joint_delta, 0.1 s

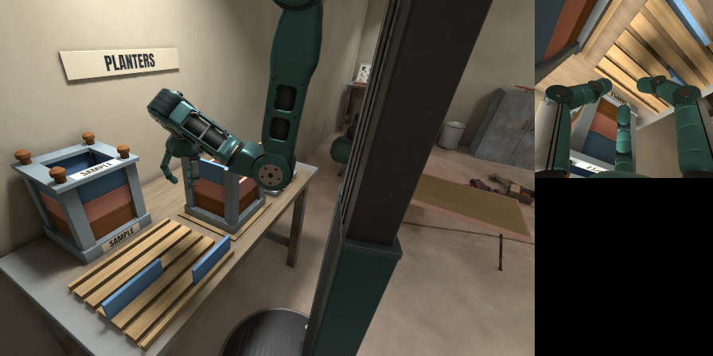R joints -1 -3 124 -45 -111 -101, 367 -71 1013, 14 -3 -99, 10 99 -2, 36, tips 0 -26 152, 23 14 153, -23 14 153. Torso joints 844. Base. Camera 17 504 1398, 16 -85 -50, -98 -22 6

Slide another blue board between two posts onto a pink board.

R398517415506496570498t500500500i499500500m502499500 B500500500
